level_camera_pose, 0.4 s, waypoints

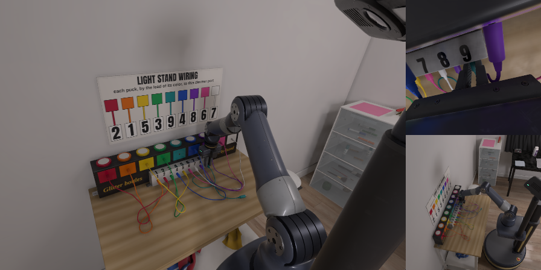R 62 671 889, -6 100 8, 85 1 53, 12. Base. Camera 712, 3 49 87, 100 -5 0
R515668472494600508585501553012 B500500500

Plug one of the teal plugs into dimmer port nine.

R514667475493599509584501553000
